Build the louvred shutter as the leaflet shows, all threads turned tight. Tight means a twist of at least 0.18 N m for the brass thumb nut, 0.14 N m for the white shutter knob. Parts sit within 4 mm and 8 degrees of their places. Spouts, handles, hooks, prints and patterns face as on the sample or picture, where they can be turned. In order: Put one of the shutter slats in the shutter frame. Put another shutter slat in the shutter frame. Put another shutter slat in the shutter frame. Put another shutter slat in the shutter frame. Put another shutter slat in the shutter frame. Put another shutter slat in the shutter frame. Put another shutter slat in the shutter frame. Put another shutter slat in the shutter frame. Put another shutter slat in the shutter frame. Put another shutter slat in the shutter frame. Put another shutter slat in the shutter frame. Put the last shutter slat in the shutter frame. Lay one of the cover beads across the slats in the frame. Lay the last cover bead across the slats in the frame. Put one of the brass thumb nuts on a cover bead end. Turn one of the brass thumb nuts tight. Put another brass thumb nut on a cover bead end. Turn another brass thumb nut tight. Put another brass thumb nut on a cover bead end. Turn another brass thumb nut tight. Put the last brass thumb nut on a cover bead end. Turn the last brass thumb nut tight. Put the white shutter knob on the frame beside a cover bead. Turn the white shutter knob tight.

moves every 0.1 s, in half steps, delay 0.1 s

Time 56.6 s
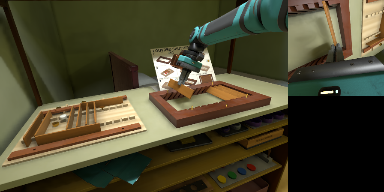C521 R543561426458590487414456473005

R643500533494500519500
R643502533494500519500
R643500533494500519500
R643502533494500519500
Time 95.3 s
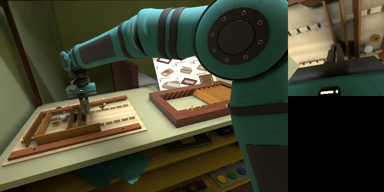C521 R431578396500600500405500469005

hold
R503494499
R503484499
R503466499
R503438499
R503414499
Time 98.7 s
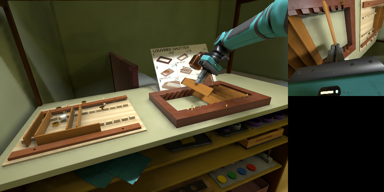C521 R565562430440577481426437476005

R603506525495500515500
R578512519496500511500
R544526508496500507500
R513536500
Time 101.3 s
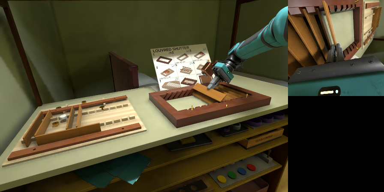C521 R579572433433571478432429479005

R476522490
R472526489
R472526489
R471526491
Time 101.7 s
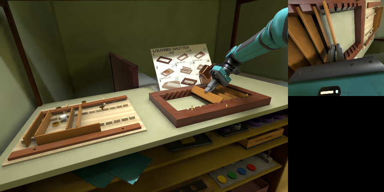C521 R575576431433571479432429479005

R476524490
R480518492
R487510494
R493504496
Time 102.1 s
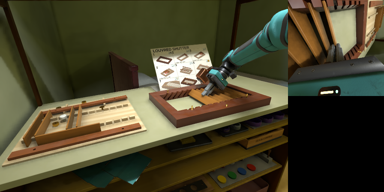C521 R571580430433571479432429479005

hold
hold
hold
R499498497502500501510
R499498497502500501505
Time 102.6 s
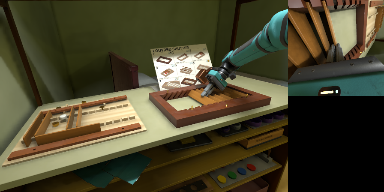C521 R571580430433571479432429479005

hold
hold
R504492501
R511484504
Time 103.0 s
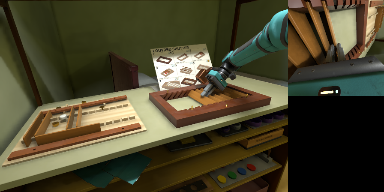C521 R571580430432571479433429478010

R518468504
R520450504
R504432499
R479418493501500498500
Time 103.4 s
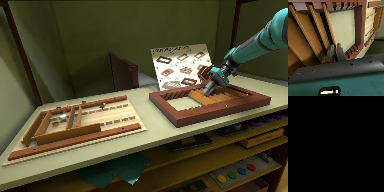C521 R574575431432571479433429478010

R443424482502500494510
R409444475504500489500
R384468467505500485500
R368486466505500483500
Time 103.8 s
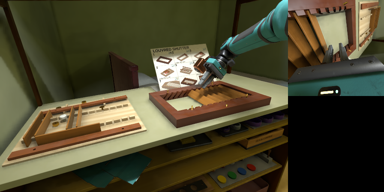C521 R565565429435573480430432478020

R360494464506500481500
R358496464506500481500
R359498462507500479500
R359498462507500479500
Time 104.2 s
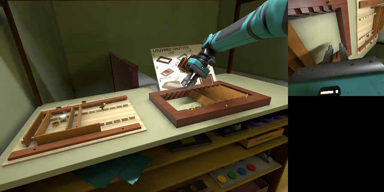C521 R543564423443580482423441476020

R359496462508500482500
R358496464508500482500
R360496464508500482500
R360496464508500482500
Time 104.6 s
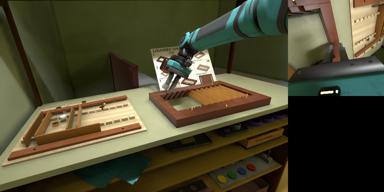C521 R521564418453587485417451474020

R360496464508500482500
R360496464506500481500
R360496464506500481500
R360496464506498481500
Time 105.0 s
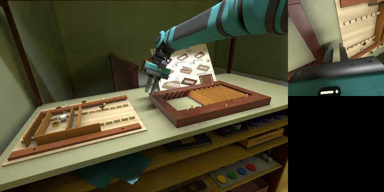C521 R498564412463592488412461472020

R360496464508498482500
R361498462506498481500
R361496463506500481500
R361496462506500481500
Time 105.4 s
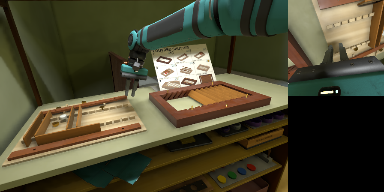C521 R476564407474596491409473470020

R362496465506500481500
R363494463506500481500
R363494463506500481500
R361494462506500481500
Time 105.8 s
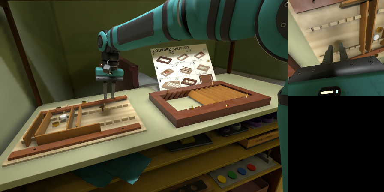C521 R454563401485599495406484469020

R365496464508500482500
R372500466508500482500
R392510471505500485500
R417524477504500489500
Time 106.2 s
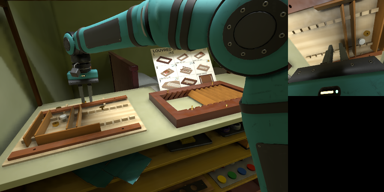C521 R432563396496600499405496469020

R446534484
R473532491501500496500
R491524495
hold
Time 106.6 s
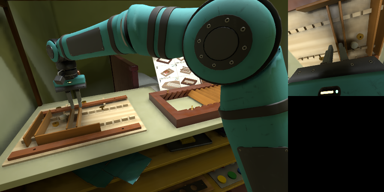C521 R423568394500600500405500469020

hold
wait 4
R505496497
hold
hold
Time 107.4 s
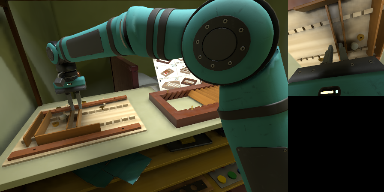C521 R423570394500600500405500469020

hold
hold
R503506499
R503516499
R503530499
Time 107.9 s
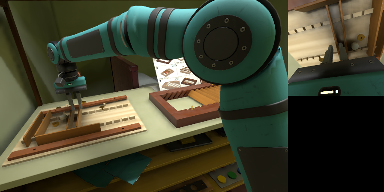C521 R423570394500600500405500469020

R503536499
R503534499
R503526499
R503516499
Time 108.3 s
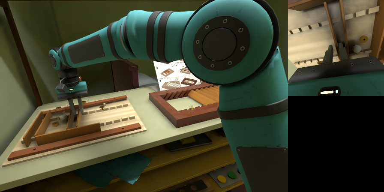C521 R423576394500600500405500469020

hold
hold
hold
R501496498500500500480
hold
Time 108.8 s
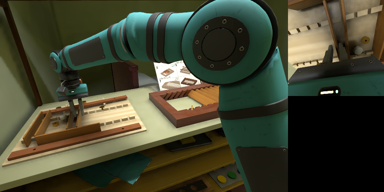C521 R423578394500600500405500469020

hold
hold
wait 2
R503490499
R503476499
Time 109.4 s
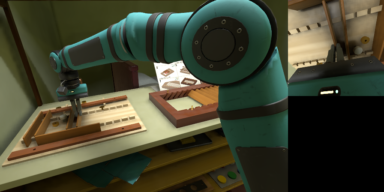C521 R423578394500600500405500469005

R503452499
R503424497
R507410498499500502500
R516408501
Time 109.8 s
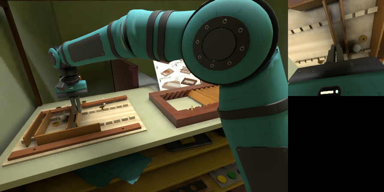C521 R423572394500600500405500469005

R542426507498500506500
R577450517496500511500
R609472526495500515500
R633486531496500520500
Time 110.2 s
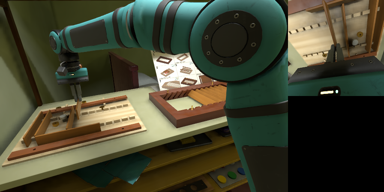C521 R428560395498600499405498469005

R640496534496500520500
R643500533496502520500
R645502533494502519500
R645502533494500519500
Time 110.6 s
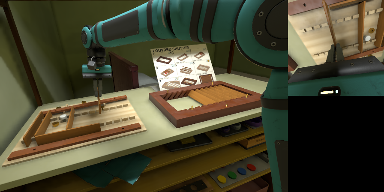C521 R449559400487599496406486469005

R645502533494500519500
R644502534494500519500
R645502533494500519500
R644502535494500519500
